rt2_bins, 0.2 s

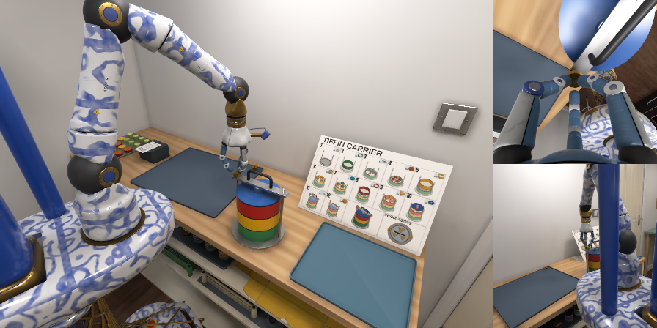R 443 -51 233, 0 0 -100, -93 -36 0, 17, tips 0 -15 147, 12 7 146, -19 10 149. Base. Camera 23 -621 648, 54 68 -50, 78 -63 0

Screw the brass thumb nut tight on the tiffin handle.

0 128 128 128 128 128 219 230 128 128 128 128 128 128 129 128 128 128 128 128
